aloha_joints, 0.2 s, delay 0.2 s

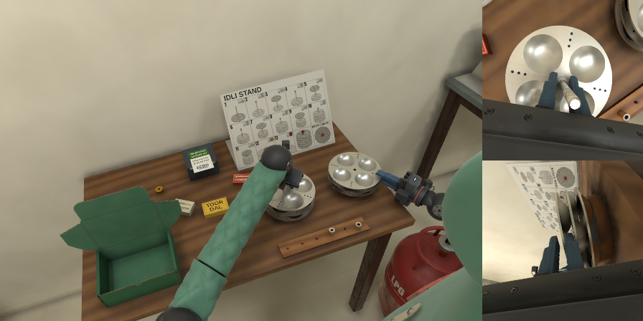R joints 39 82 -101 110 -88 -60 -116, 554 -525 75, 97 23 0, 0 0 -100, 12. L joints 41 8 -62 96 -141 83 5, 692 -235 109, 19 -36 -91, -89 -46 0, 18. Torso joints 850. Base. Camera 100 246 991, 63 -33 -71, -54 -83 -9
[0.714, 0.137, -1.077, 1.677, -2.468, 1.450, 0.081, 0.16, 0.680, 1.425, -1.764, 1.924, -1.529, -1.052, -2.021, 0.11, 0.850, 0.000, 0.000, 0.000]

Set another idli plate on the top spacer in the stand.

[0.713, 0.138, -1.076, 1.676, -2.468, 1.446, 0.080, 0.28, 0.681, 1.425, -1.763, 1.924, -1.528, -1.051, -2.020, 0.00, 0.850, 0.000, 0.000, 0.000]
